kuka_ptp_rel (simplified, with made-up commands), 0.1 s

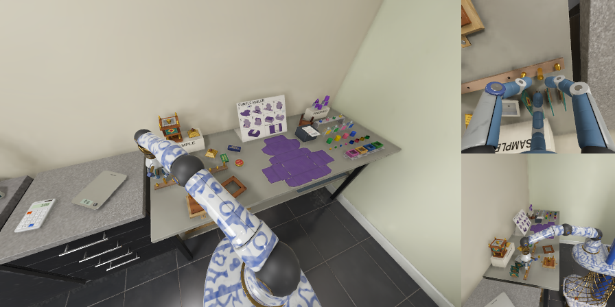R joints -32 65 -1 40 2 74 -18, 606 343 100, 1 1 -100, 64 76 1, 26, tips 0 -21 146, 18 11 146, -18 10 146. Torso joints 582. Base. Camera 19 129 759, 68 -19 -70, -27 -96 0

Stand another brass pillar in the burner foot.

PTP_REL {A1 -0.02, A2 0.41, A3 0.01, A4 -0.02, A5 -0.01, A6 -0.39, A7 0.02}
GRIP(25.6)
